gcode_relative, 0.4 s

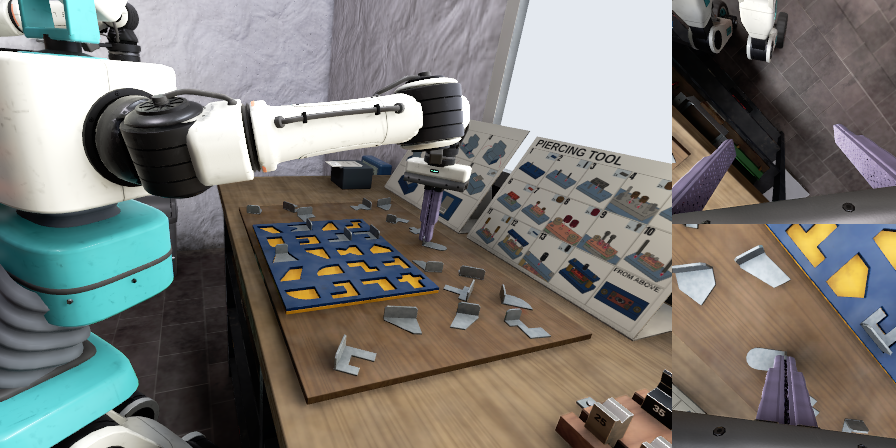R 563 -410 34, 0 0 -100, 0 100 0, 1. L 331 275 182, 0 1 -100, -31 95 0, 128. Base. Camera -229 -604 350, 82 44 -36, 50 -86 8

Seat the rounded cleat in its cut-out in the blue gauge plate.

T1 G91 G1 X0.0 Y0.0 Z15.4 A0.0 B0.0 C0.0 S0.4
